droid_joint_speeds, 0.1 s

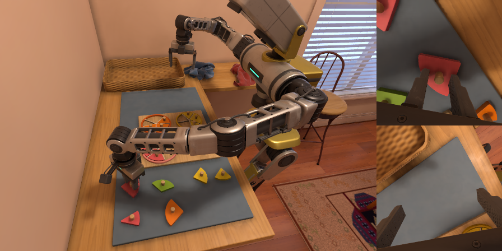R joints 124 86 -107 124 -79 103 -30, 318 -360 1026, 0 0 -100, -93 37 0, 110. L joints 89 19 -104 42 -80 79 -120, 609 215 881, 0 0 -100, 62 -78 0, 31. Torso joints 397. Base. Camera 531 640 1497, -19 -73 -66, -97 22 4

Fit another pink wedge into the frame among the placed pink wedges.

[0.00, -0.02, 0.00, -0.01, 0.00, 0.00, 0.01, 0.00, -0.04, -0.05, 0.00, -0.12, 0.00, 0.01, -0.06, 0.72, 0.000, 0.000, 0.000, 0.00]
